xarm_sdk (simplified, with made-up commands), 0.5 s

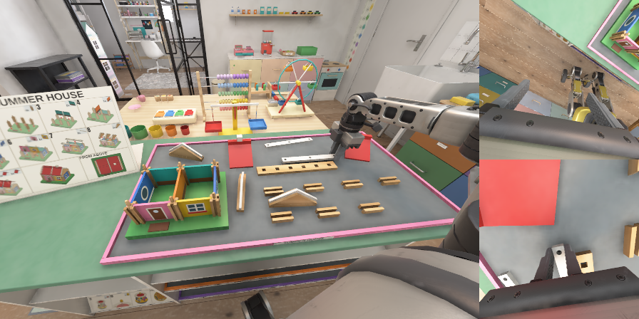R 395 -581 28, 0 0 -100, -95 33 0, 21. L 243 322 318, 0 0 -100, 0 -100 0, 110. Base. Head -25 42. Camera 116 -36 439, 67 -31 -67, -42 -91 0
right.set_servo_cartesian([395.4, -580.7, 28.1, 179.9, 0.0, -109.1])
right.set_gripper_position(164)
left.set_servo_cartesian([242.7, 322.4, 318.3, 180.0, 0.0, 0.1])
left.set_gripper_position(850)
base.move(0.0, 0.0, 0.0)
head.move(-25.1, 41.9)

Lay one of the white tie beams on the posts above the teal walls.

right.set_servo_cartesian([395.3, -580.8, 77.9, 179.8, 0.0, -109.1])
right.set_gripper_position(0)
left.set_servo_cartesian([242.6, 322.5, 318.3, 180.0, 0.0, 0.1])
